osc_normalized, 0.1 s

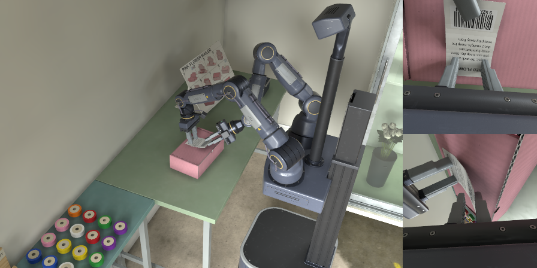R 463 89 110, 72 45 -53, -62 5 -79, 15. L 547 92 97, -20 2 -98, 7 100 0, 36. Base. Camera -202 1563 1408, 34 -71 -61, -90 -44 1

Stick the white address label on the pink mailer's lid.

[-0.018, 0.002, 0.001, 0.000, 0.000, 0.000, 0.73, 0.000, 0.000, 0.000, 0.000, 0.000, 0.000, 0.34, 0.000, 0.000, 0.000]
